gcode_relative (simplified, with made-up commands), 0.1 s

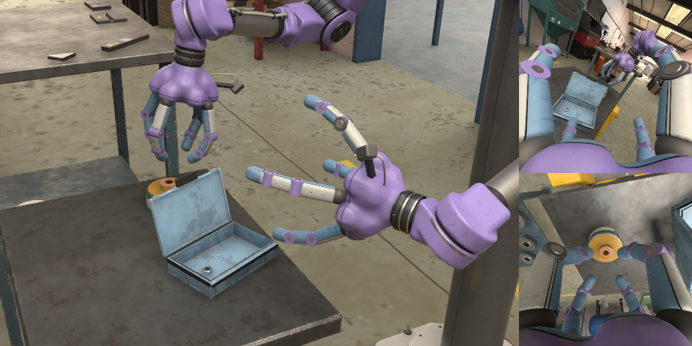R 578 -457 129, 19 -7 -98, 94 30 16, 66, tips 0 -43 179, 43 0 179, 0 43 179, -43 0 179. L 620 -87 226, 11 -99 2, -31 -1 95, 195, tips 0 110 179, 110 0 179, 0 -110 178, -110 0 179. Camera 1312 507 683, -64 -62 -45, -70 71 1

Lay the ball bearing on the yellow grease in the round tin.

T1 G91 G1 X-3.5 Y1.3 Z6.6 A-1.0 B-2.1 C-0.1 S66.4
